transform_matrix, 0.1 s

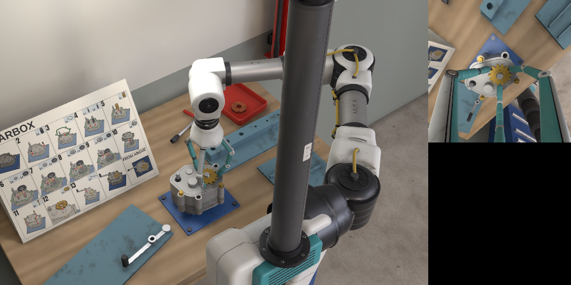R 441 -130 120, 0 0 -100, -98 -21 0, 52, tips 0 -32 199, 28 17 200, -28 16 199. Base. Camera -408 406 1342, 56 -37 -74, -54 -84 1
matrix: 0.213 -0.977 0.002 0.441 -0.977 -0.213 -0.001 -0.130 0.001 -0.002 -1.000 0.120; gripper: 0.052; thumb: 0.000 -0.032 0.199; index: 0.028 0.017 0.200; middle: -0.028 0.016 0.199
base: 0.000 0.000 0.000

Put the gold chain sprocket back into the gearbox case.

matrix: 0.213 -0.977 0.002 0.440 -0.977 -0.213 -0.001 -0.130 0.001 -0.001 -1.000 0.120; gripper: 0.054; index: 0.029 0.018 0.200
